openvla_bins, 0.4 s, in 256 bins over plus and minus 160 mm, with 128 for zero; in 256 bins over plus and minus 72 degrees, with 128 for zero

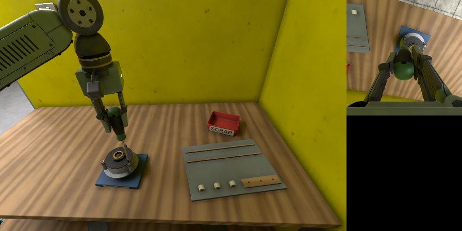R -151 14 440, 6 81 58, -98 16 -12, 31. Base. Camera 511, -6 -81 -58

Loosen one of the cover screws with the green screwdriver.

129 133 130 131 165 155 46 128 128 128
